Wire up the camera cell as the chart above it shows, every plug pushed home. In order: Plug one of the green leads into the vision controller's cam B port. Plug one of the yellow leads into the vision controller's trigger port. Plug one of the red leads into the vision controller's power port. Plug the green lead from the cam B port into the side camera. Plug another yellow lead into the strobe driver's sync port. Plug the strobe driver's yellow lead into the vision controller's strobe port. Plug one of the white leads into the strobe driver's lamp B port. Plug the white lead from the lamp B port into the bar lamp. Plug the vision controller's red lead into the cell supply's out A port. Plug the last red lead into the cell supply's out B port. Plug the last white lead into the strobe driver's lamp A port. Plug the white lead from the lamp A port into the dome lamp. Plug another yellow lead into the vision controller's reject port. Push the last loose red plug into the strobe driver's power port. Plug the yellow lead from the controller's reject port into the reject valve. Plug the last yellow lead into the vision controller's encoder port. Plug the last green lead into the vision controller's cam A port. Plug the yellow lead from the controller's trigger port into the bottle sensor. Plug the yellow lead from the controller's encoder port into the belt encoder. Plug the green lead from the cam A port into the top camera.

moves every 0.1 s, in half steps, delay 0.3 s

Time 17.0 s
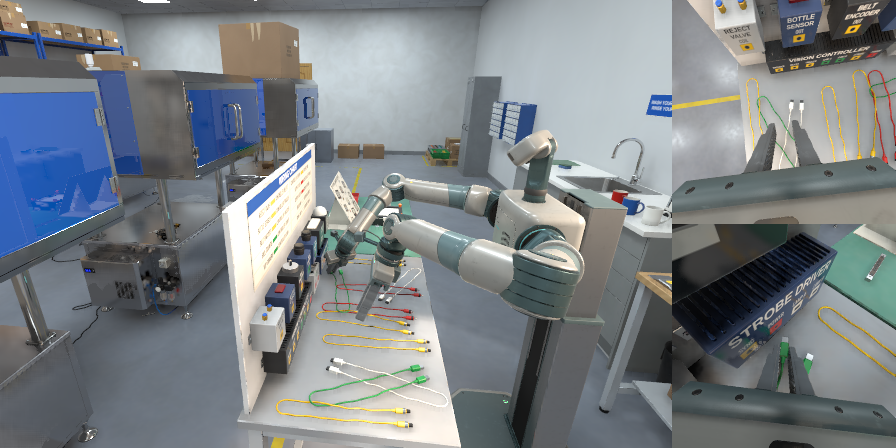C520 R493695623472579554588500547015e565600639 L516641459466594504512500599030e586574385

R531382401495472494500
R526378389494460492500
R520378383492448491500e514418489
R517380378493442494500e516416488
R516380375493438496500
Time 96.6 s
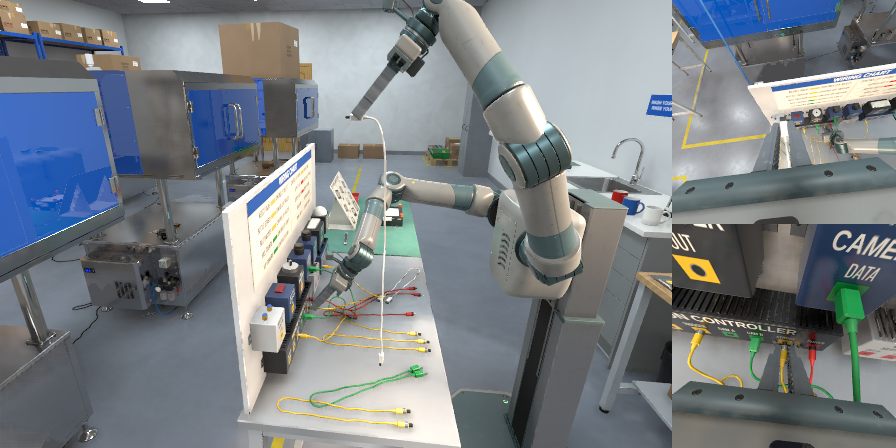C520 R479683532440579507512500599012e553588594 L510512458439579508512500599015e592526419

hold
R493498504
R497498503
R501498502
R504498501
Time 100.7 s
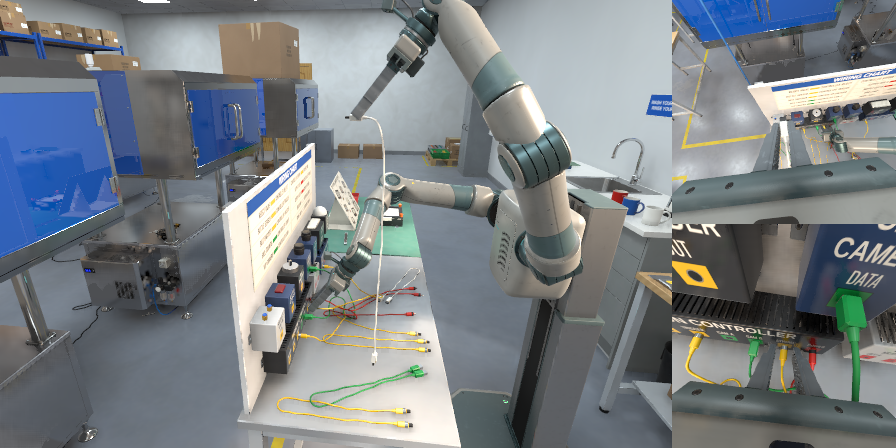C520 R477683532439579508512500599030e553589594 L510513458439579508512500599015e592526419

R554432478
R572418454499500496500
R585418431498500491500e513438462
R600424421499500489500e515438455
R614428425498500487500e517438455
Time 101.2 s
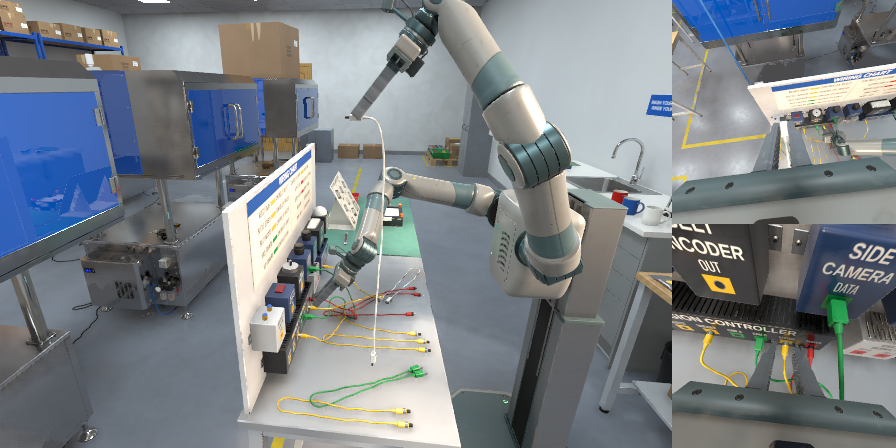C520 R483675530439579507512500599030e554584594 L510513458439579508512500599015e592526419

R629438457498500485500
R642450494499500483500
R639464531499500483500
R627476552498500485500
R598488556500500487500e515472555
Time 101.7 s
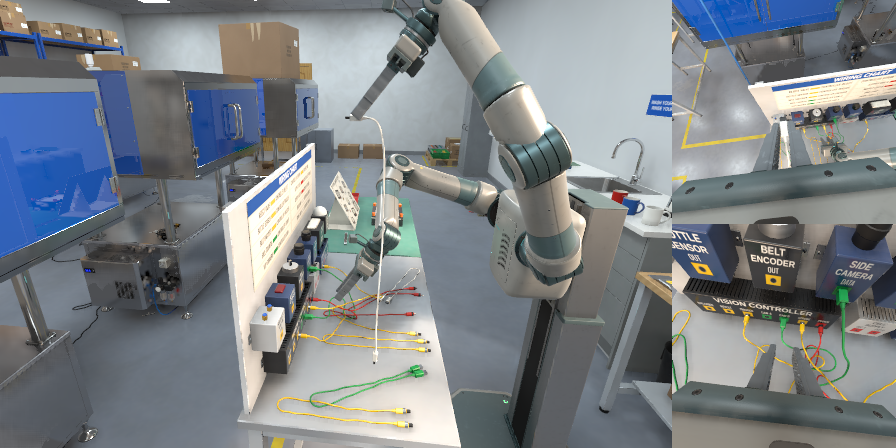C520 R504661517445584506512500599030e557570588 L510513457439579508512500599015e592526419

R570496546
R541498531
hold
hold
hold
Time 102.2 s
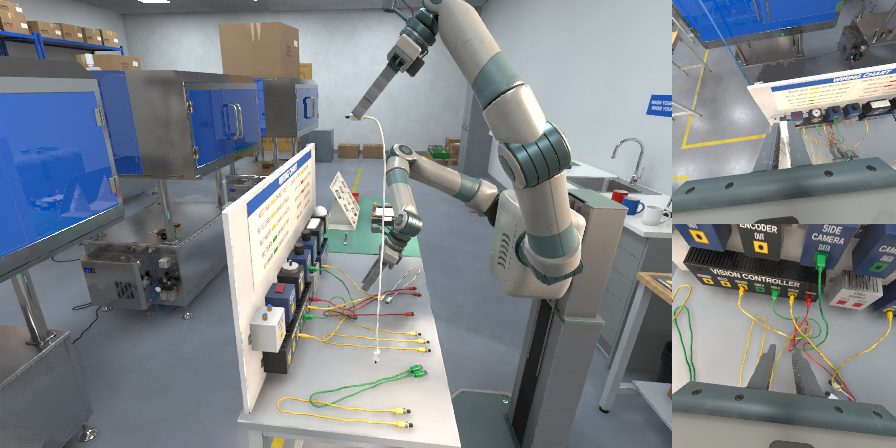C520 R525657525452588505511500599030e561562597 L510512458439579507512500599015e592526420

hold
hold
hold
R504498501 B500496500
B500485500
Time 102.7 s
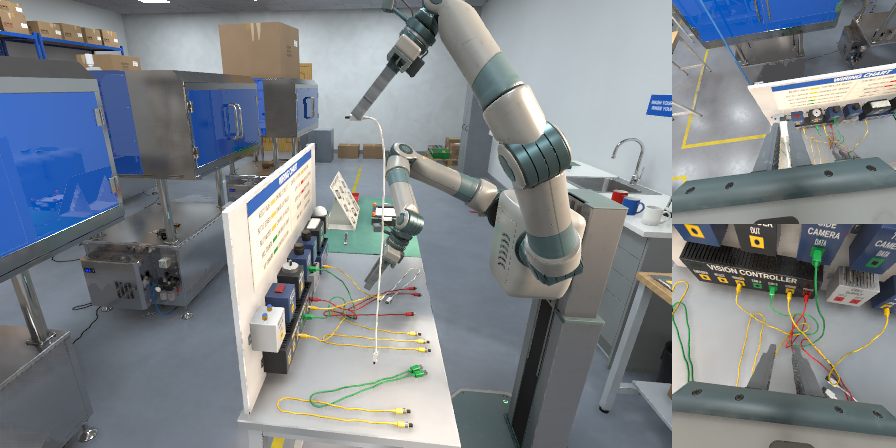C520 R526658526453588506512500599030e561562599 L510513458439579508512500599015e592526420

B500471500
R503498511498500499500 B500458500
B499448499
B499442499
B499440499
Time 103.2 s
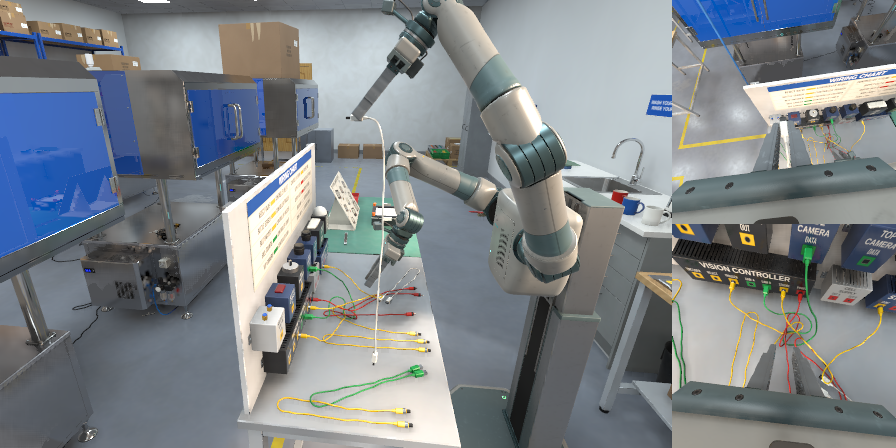C520 R527658533453588506512499599030e562561605 L511513464439579508512499599015e592526426

B500442500
B500448500
B500457500
B500468500
B500482500
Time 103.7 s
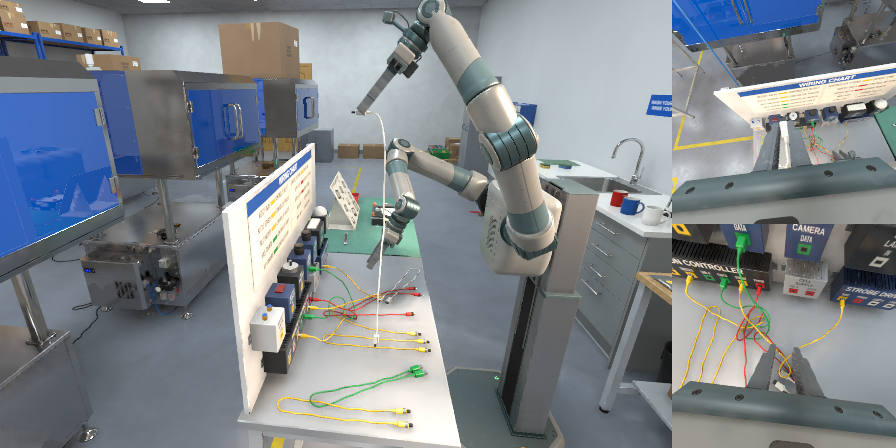C520 R531658566453588505512500599030e566562636 L515512498439579507512500599015e596526457

hold
hold
hold
hold
hold
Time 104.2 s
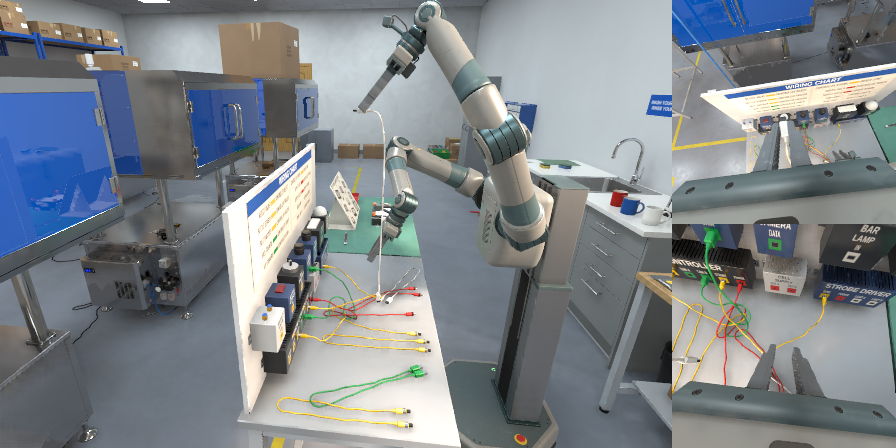C520 R533658579453588505512501599030e568562651 L516512511439579507512501599015e598526471

hold
hold
hold
R502498499
hold
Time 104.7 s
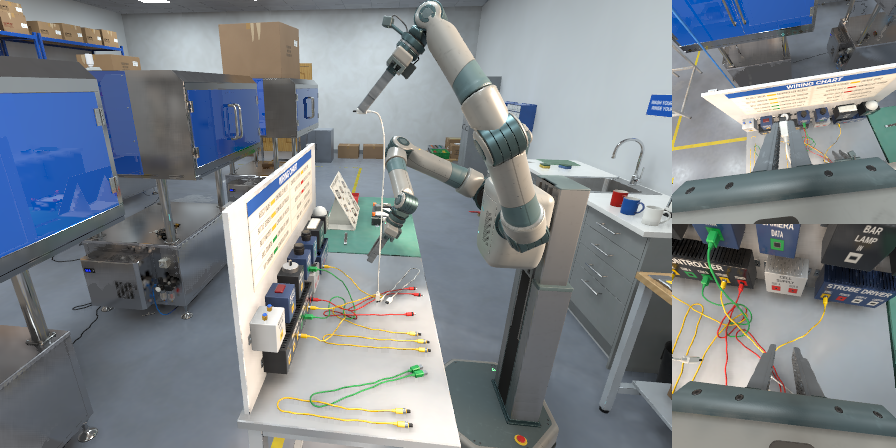C520 R533658578453588506512500599030e568562650 L516512510439579507512500599015e598526471

hold
hold
hold
hold
hold
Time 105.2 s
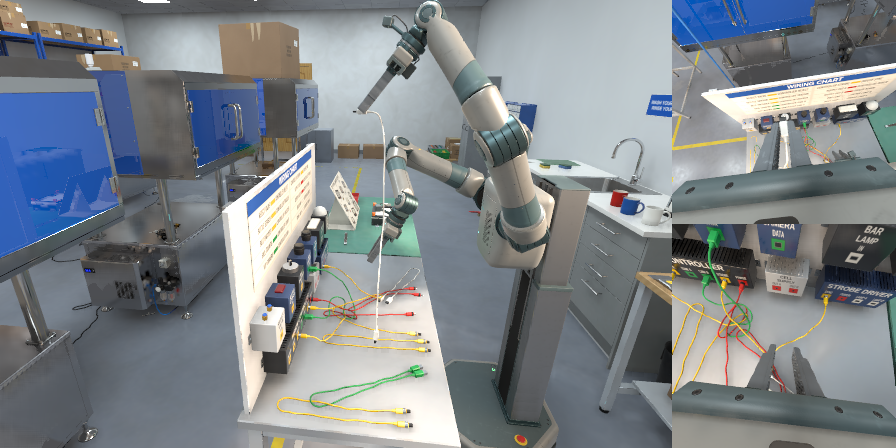C520 R533658577453588506512500599030e568562650 L516513509439579508512500599015e598526471

hold
hold
hold
hold
hold
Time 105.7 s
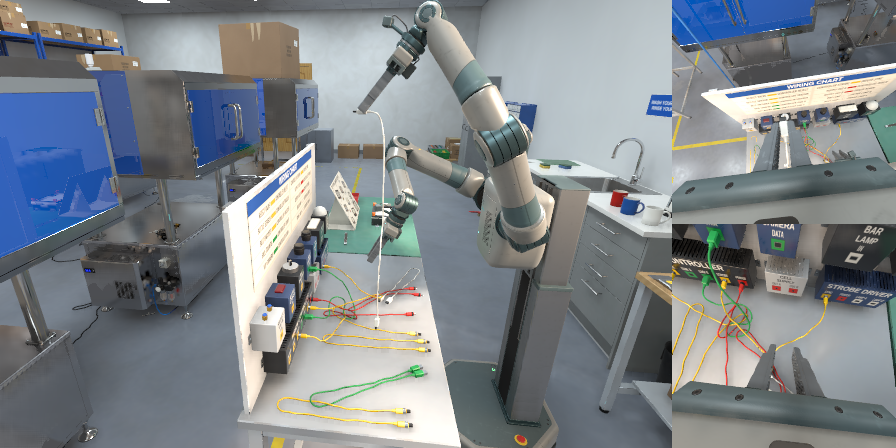C520 R533658577453588506512500599030e568562650 L516513509439579508512500599015e598526471

hold
hold
hold
hold
hold
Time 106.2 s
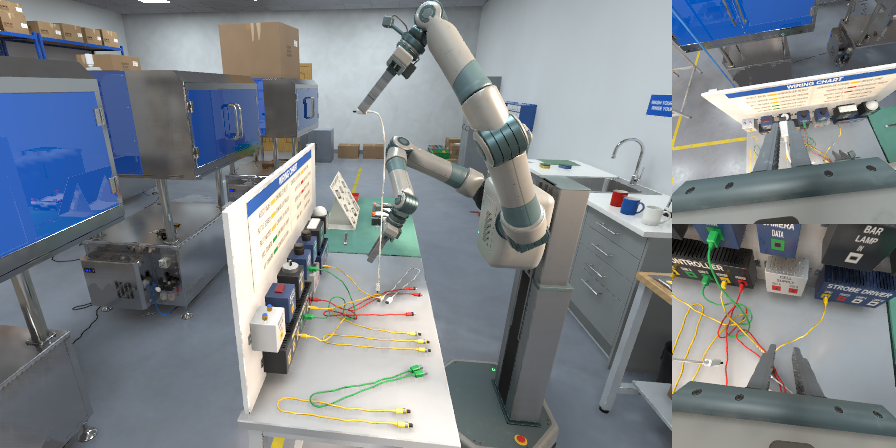C520 R533658577453588506512500599030e568562650 L516513509439579508512500599015e598526471

hold
hold
hold
hold
hold
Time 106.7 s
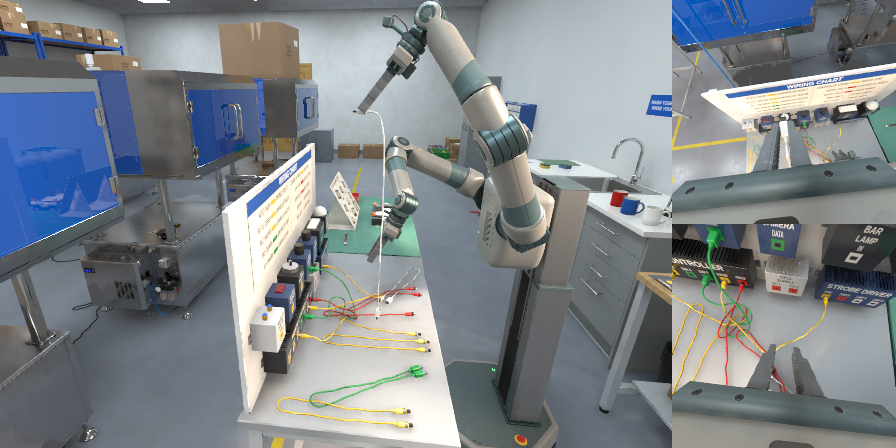C520 R533658577453588506512500599030e568562650 L516513509439579508512500599015e598526471

hold
hold
hold
hold
hold
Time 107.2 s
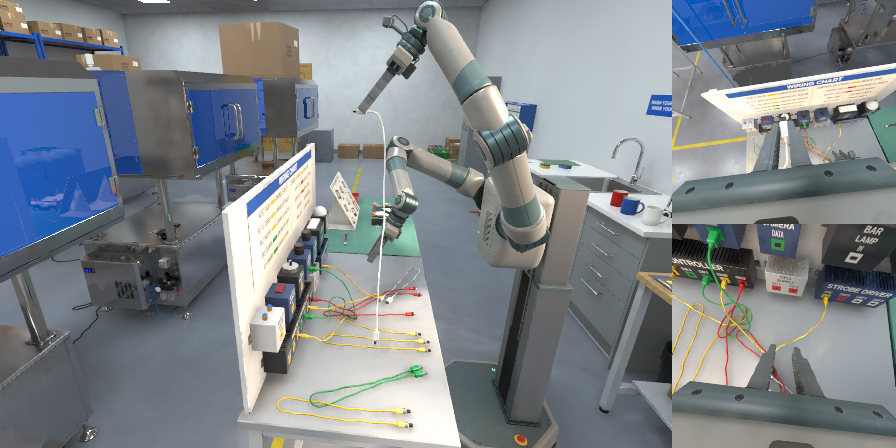C520 R533658577453588506512500599030e568562650 L516513509439579508512500599015e598526471

hold
hold
hold
hold
hold
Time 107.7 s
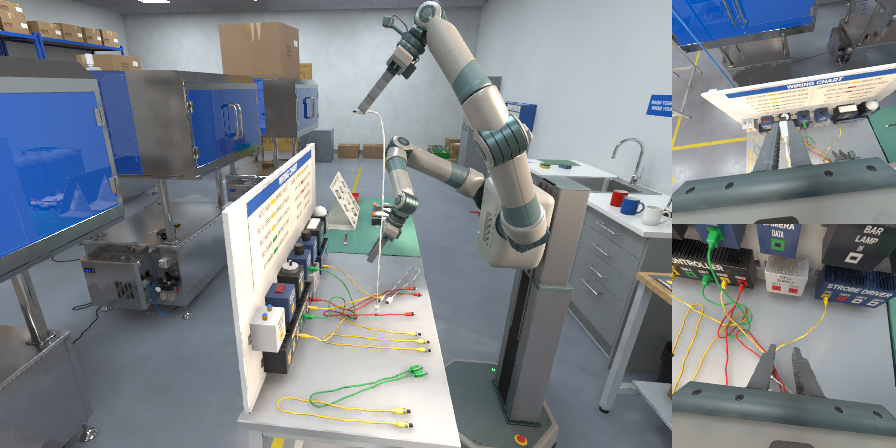C520 R533658577453588506512500599030e568562650 L516513509439579508512500599015e598526471

hold
hold
hold
hold
hold
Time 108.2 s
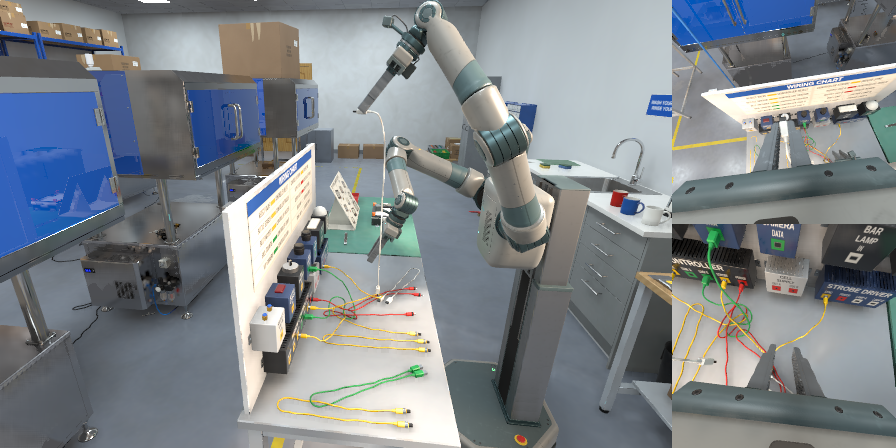C520 R533658577453588506512500599030e568562650 L516513509439579508512500599015e598526471

hold
hold
hold
hold
hold
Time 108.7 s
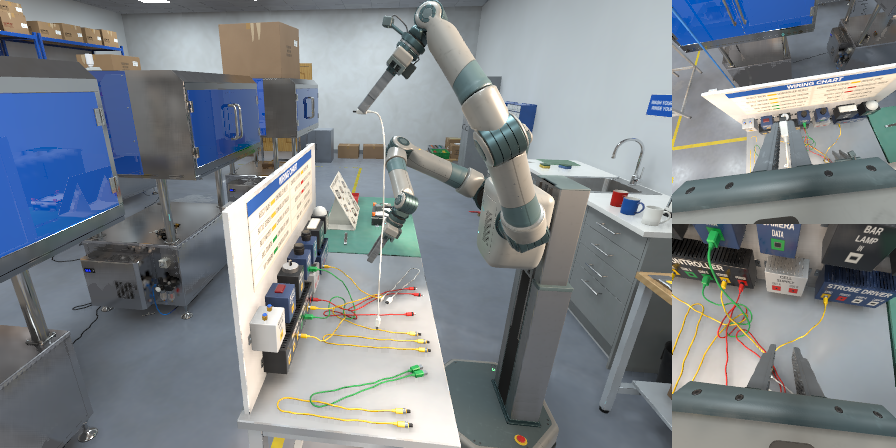C520 R533658577453588506512500599030e568562650 L516513509439579508512500599015e598526471

hold
hold
hold
hold
hold
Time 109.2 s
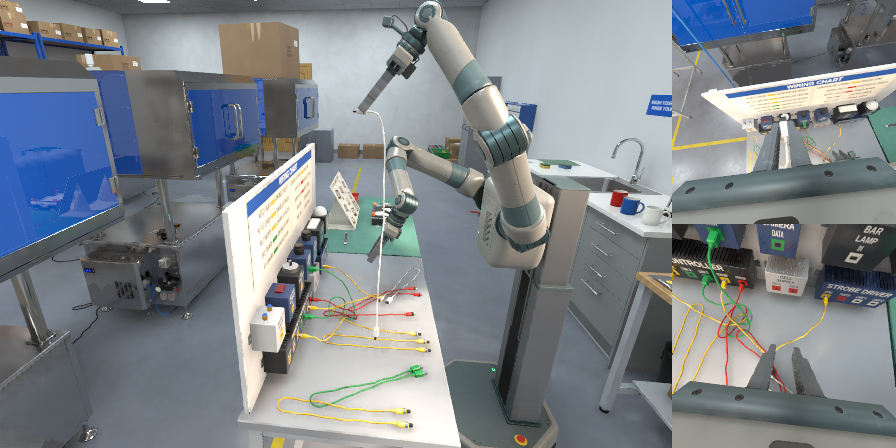C520 R533658577453588506512500599030e568562650 L516513509439579508512500599015e598526471

hold
hold
hold
hold
hold
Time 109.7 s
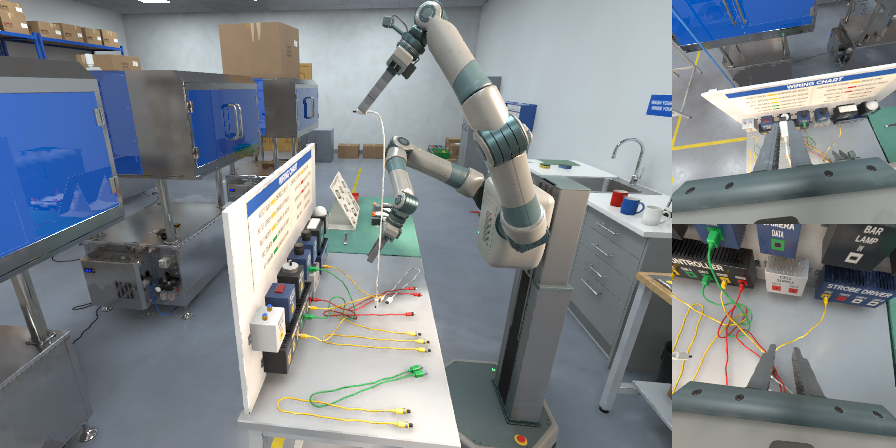C520 R533658577453588506512500599030e568562650 L516513509439579508512500599015e598526471

hold
hold
hold
hold
hold
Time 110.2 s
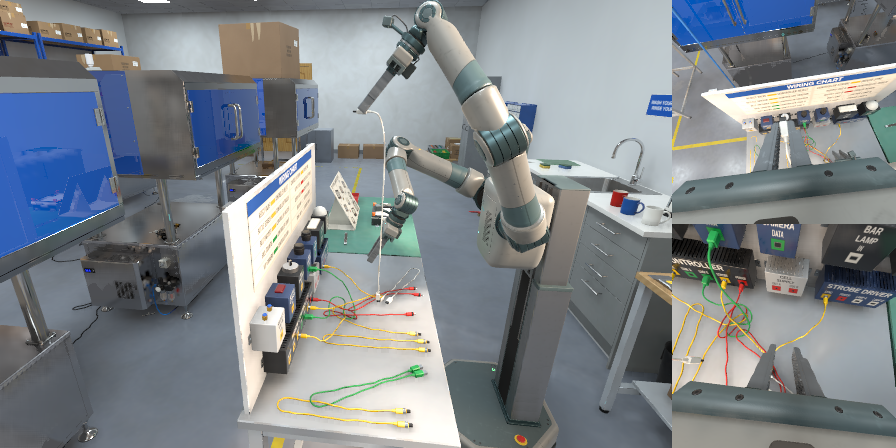C520 R533658577453588506512500599030e568562650 L516513509439579508512500599015e598526471

hold
hold
hold
hold
hold
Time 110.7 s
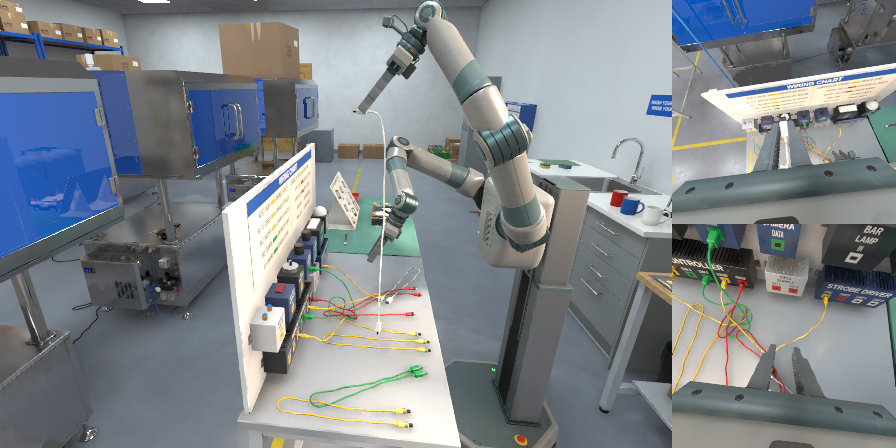C520 R533658577453588506512500599030e568562650 L516513509439579508512500599015e598526471

hold
hold
hold
hold
hold
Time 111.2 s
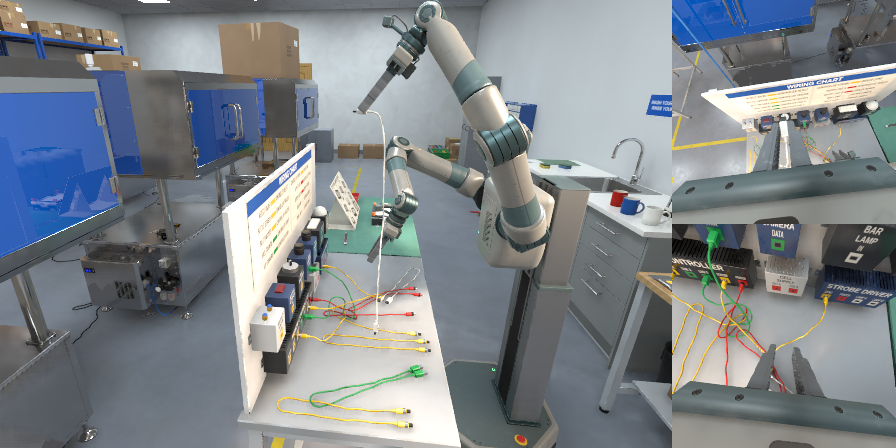C520 R533658577453588506512500599030e568562650 L516513509439579508512500599015e598526471

hold
Le486508504
Le478512504
Le473516507
R503498509 L504500507498502499500
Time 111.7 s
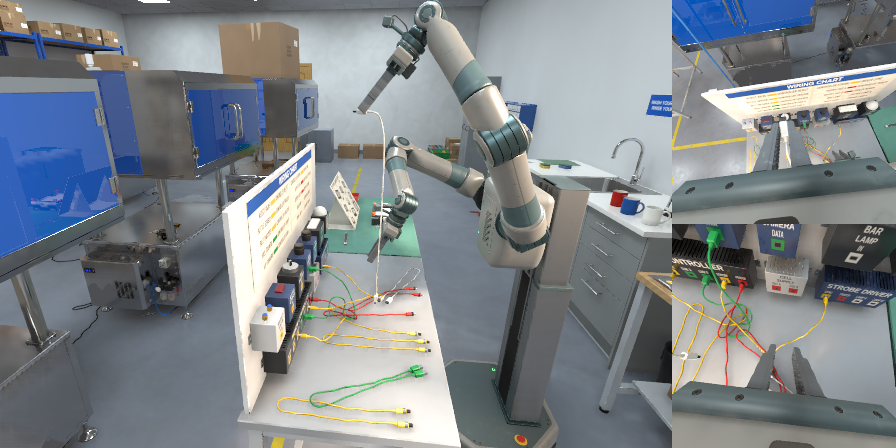C520 R533658577453588506512500599030e568562650 L516513509439579508512500599015e598526471

R505496524 L506500514499506498500
R509492555 L510500530497512495500e495494517
R512486593499500498500 L515502548494520492500e499484525
R516484630499500496500 L520504568493528490500e496482534
R517480655499500496500 L522506581491534489500e483488543
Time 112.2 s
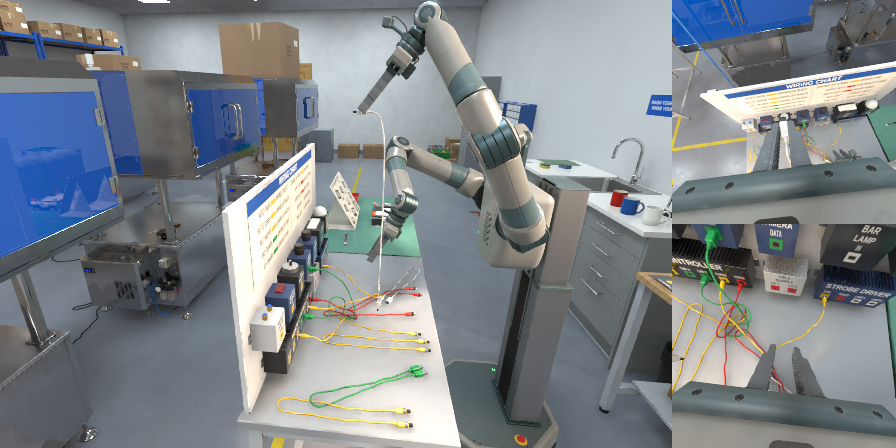C520 R533657579453588506512500599030e568562651 L516513510440579508514500599015e595528471

R520480666499500496500 L525506586493538488500e474494546
R521480671500500494500 L523508586493540488500
R522480673e591502664 L523510590493542488500
R522478673500500494500e603508660 L528512598493546488500
R524480674e614514652 L533512614495554488500
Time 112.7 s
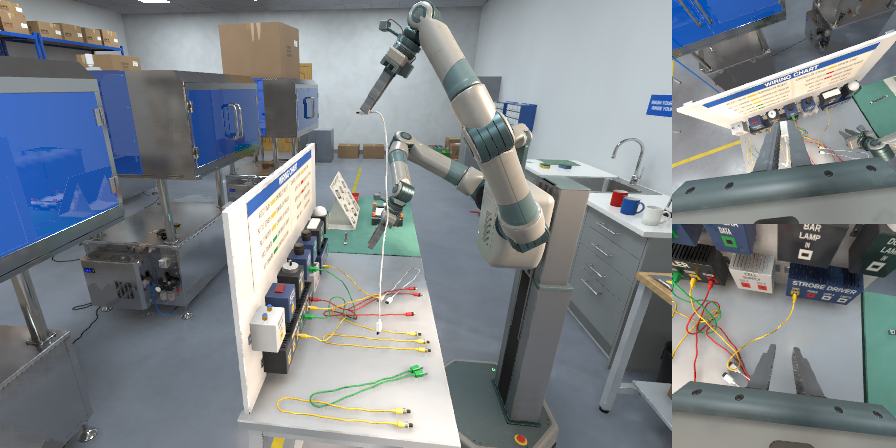C520 R535654606455589505512500599030e576559676 L520514524448584516534503594015e593525478

R523478676500502494500e622524646 L538514634498564487500
R523480676e629532636 L541516650500572487500
R521480675500502494500e632538624 L542518661503578490500
R522480673e634546610 L545522665506580493500
R521480671502500494500e633550600 L545526665511578497500
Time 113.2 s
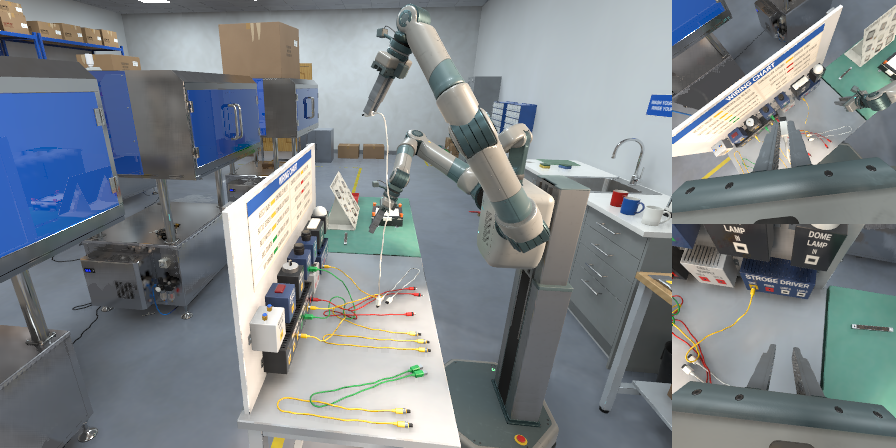C520 R539650641458591504512501599030e597561709 L525517545464589529566502575015e588524489

R521478671502500494500e629556586 L546534662513570498500
R521480671502500494500e623574578 L548544656515560500500
R521480671 L548556650515552500500
R523480671500500494500 L546562647516546503500
R522480667 L546564643516544503500
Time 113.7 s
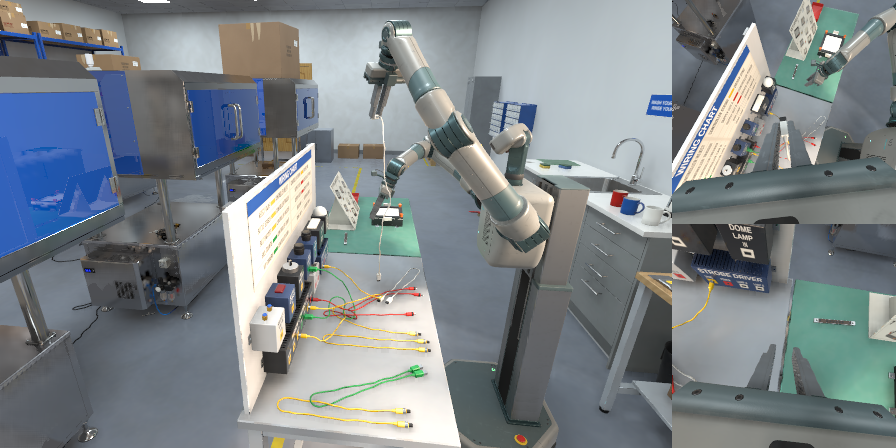C520 R543646676462592504512500599030e624570732 L533522579486588546594498533015e579527505

R520480658 L546566643516542503500
R519482635501500496500 L544570640516538503500
R514486602 L545578638516534503500
R510488565 L543588631513526504500
R505492533502502499500 L542600627510518503500
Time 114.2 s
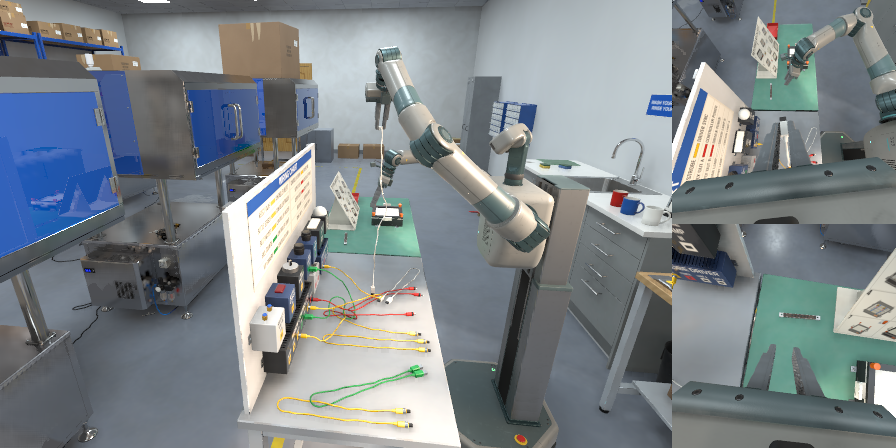C520 R546643709465594503511501599030e646584743 L542535609501583556600498501015e569536514

L539602614
L535596600
L531588586502498501500
L525584578500494500500
L523582571498492499500e492522541
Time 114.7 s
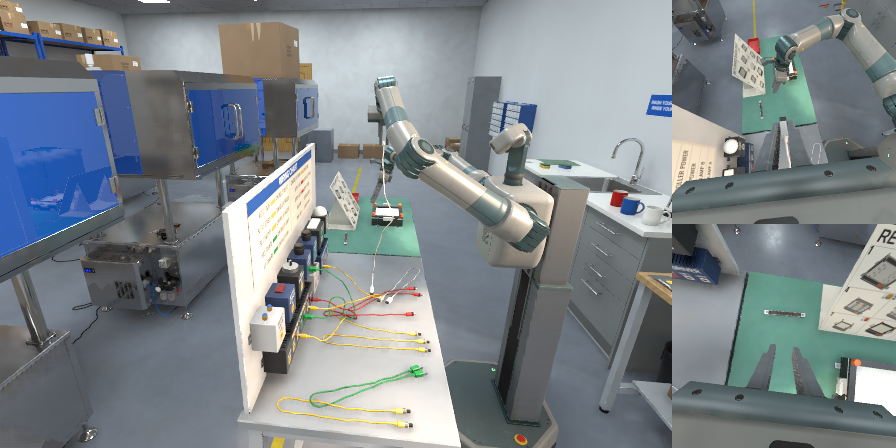C520 R548642720466594504512501599030e651588744 L549554635509579560599500486015e561547525

L520580566496488499500
L519580564496488499500
L517578561498488499500
L519578564
L522580567500498500500
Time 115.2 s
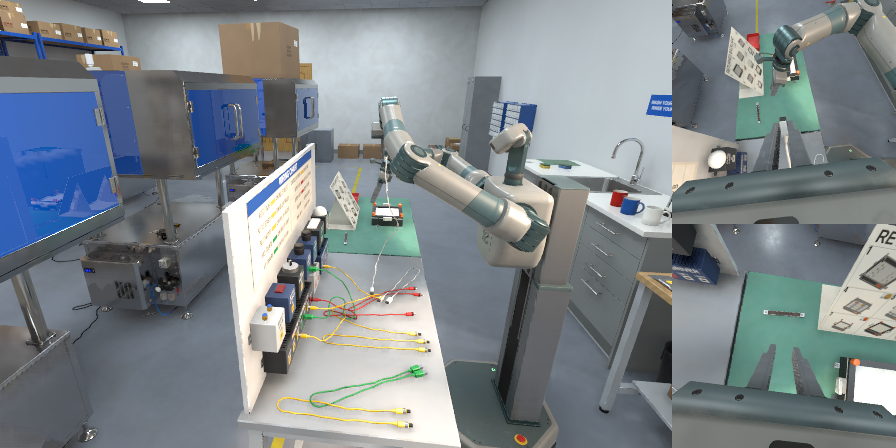C520 R548642721466594504512500599030e651588744 L554571651506580560600499491015e558553533

L524586574
L526594581500498500500
L521600579496484501500
L511606568490462499500
L499602548487436500500
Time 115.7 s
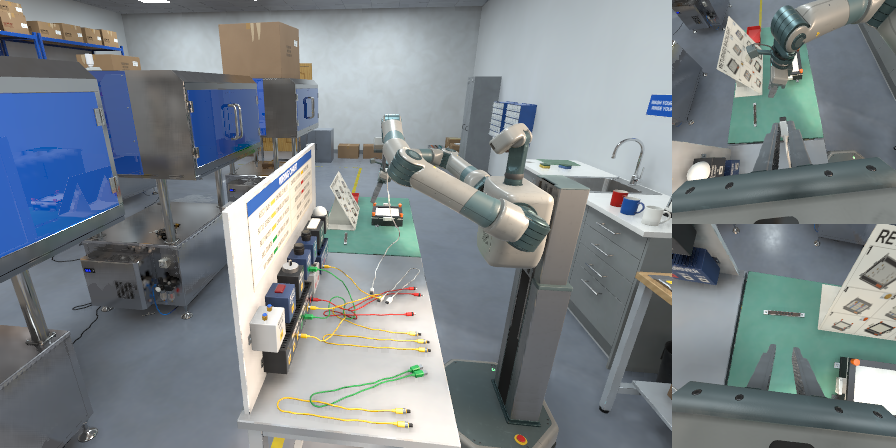C520 R548642721466594504512500599030e651588744 L557588665505581559600499494015e557558543

L488592526487416500500
L481582509491404503500
L475574499496398505500
L467580490502398509500
L455590483509400513500
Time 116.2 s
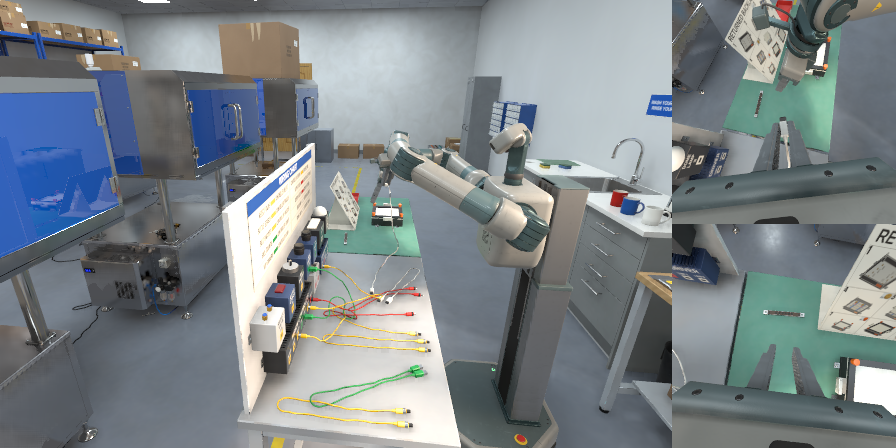C520 R548642721466594504512500599030e651588744 L558608677486585551596499529015e562558556

L440606470511408514500
L423616457511422512500
L411622447510438509500
L405626441507454506500
L402626438503464503500e451592504
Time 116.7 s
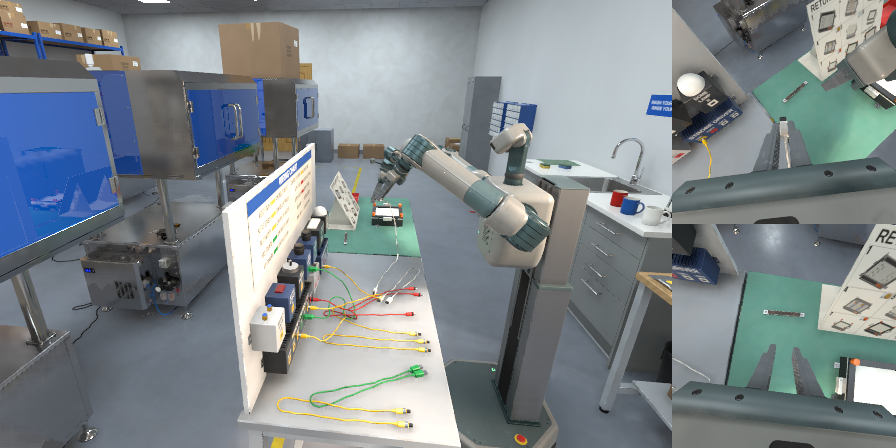C520 R548642721466594504512500599030e651588744 L551624675455583533561502579015e573550569

L400626437502470501500e443606496
L400626435500472500500e434626483
L400628435499474502500e443624481
L400624437499476502500e453620484
L400616443501478502500e458626486
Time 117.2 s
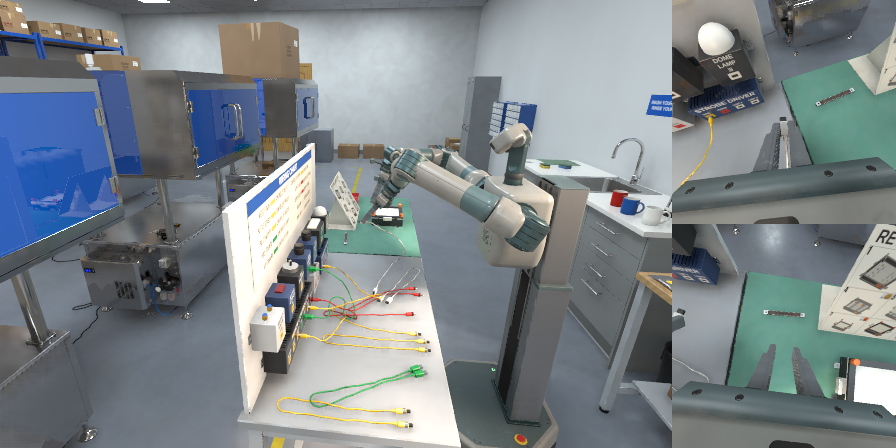C520 R547642720466594504512500599030e651588744 L529652663442580518529500596015e567563572

L400600456501482502500e469616491
L404582472501488502500e480606498
L415562485e493580510
Re498492499 L433542495499496502500e504560514
L454522501
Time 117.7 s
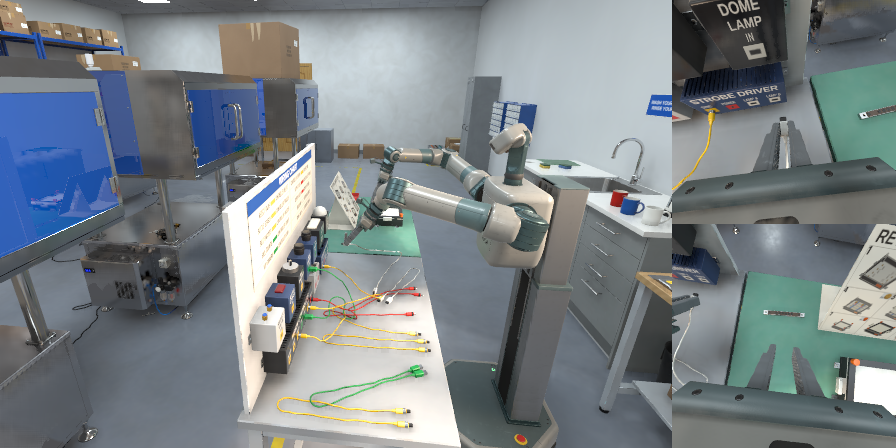C520 R548642721466594504512500599030e651588744 L509676653440580509514500599015e557587568

L475508501
hold
hold
L501498498
hold
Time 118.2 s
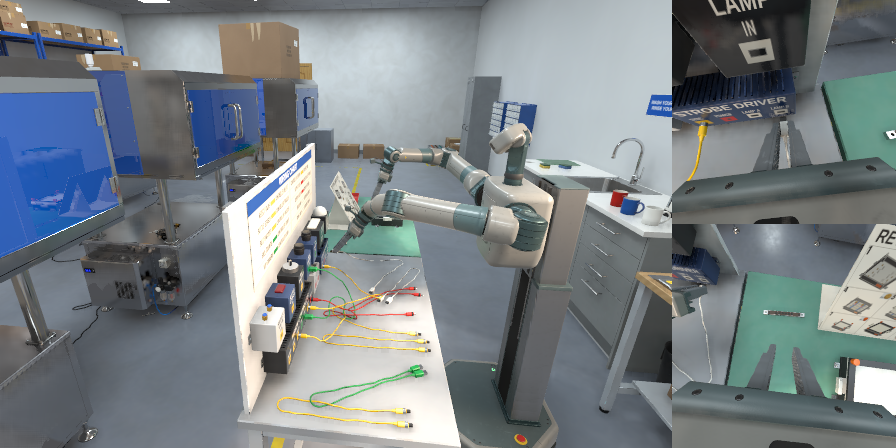C520 R548642721466594504512500599030e651587744 L497683652439579507511501599015e556598570

hold
hold
hold
R502498494 L504496495
R502496492
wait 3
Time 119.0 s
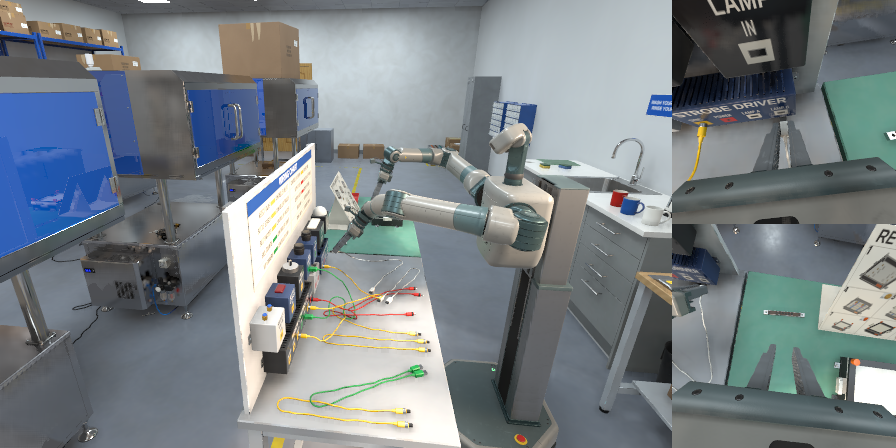C520 R548642720466594504512500599030e651587744 L497683652439579507512500599015e556598570

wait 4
L497498497502502501500
L490498499
L486498498
L485498500
L488498499
L490498499
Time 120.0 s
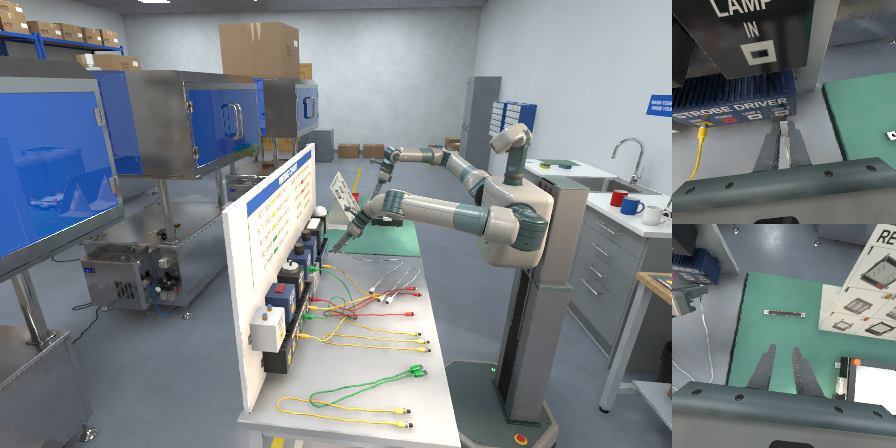C520 R548641720466594504512500599030e651587744 L497683652439579507512500599015e556598569

L492496500
L492496500499500502500
hold
hold
hold
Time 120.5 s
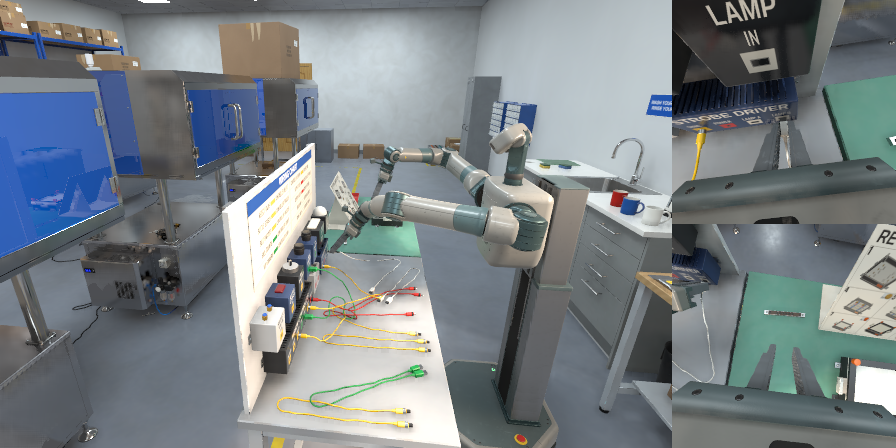C520 R548641720466594504512500599030e651587744 L494683652440579508512500599015e556600570

L490496499
L487496500
L483496501
L481498501
L481496501
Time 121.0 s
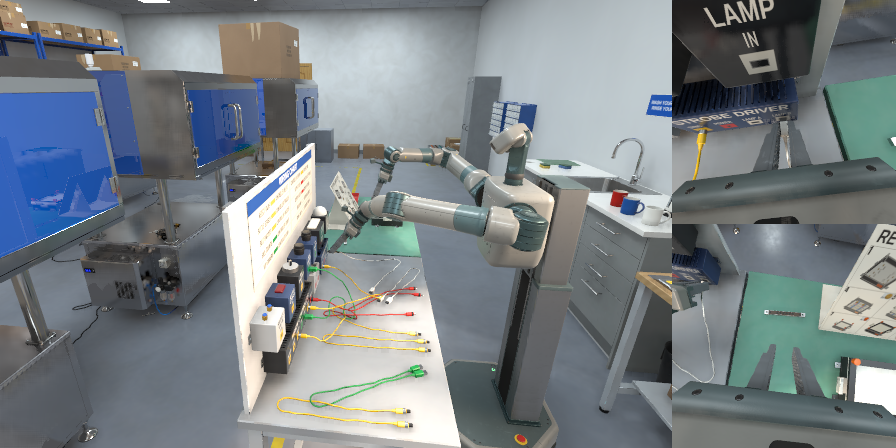C520 R548641720466594504512500599030e651587744 L494683652440579507512501599015e557600570

L479498502
L479498502
hold
L492496500
L498496499
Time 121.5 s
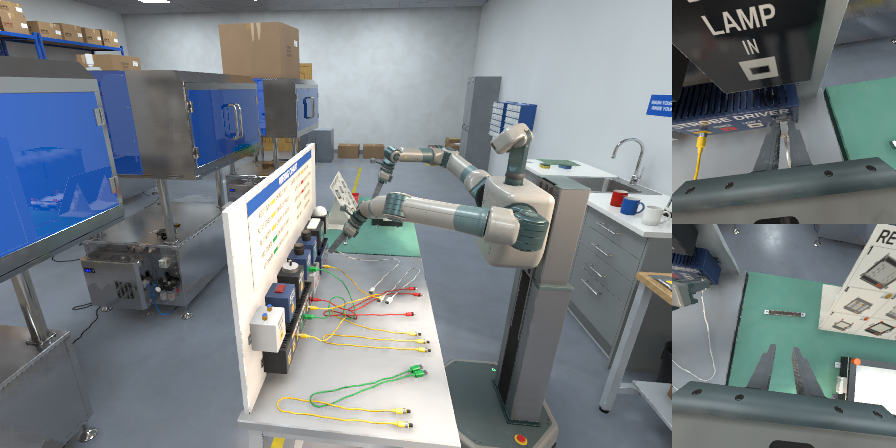C520 R548641720466594504512500599030e651587744 L492683652440580507512501599015e557601571

L502496499
R501498498 L505496497
hold
hold
L504496499
hold
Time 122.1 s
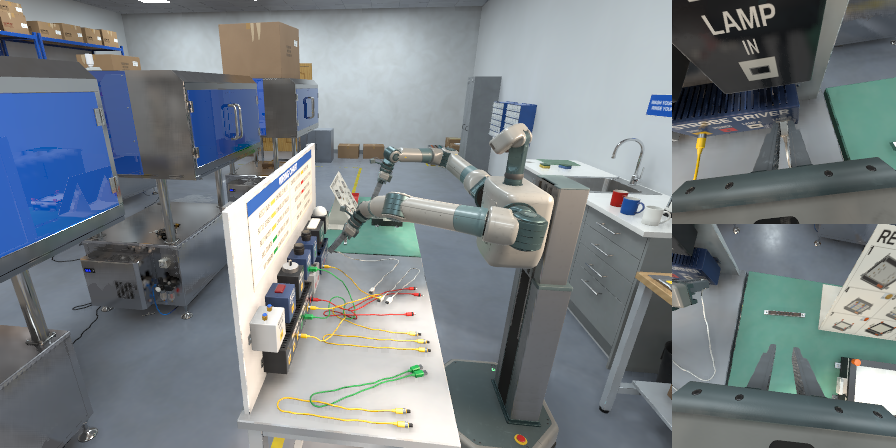C520 R547642720466594504512500599030e651587744 L492683652439579507512500599015e557601571

hold
L504496499502500501515
hold
hold
L501498496
hold
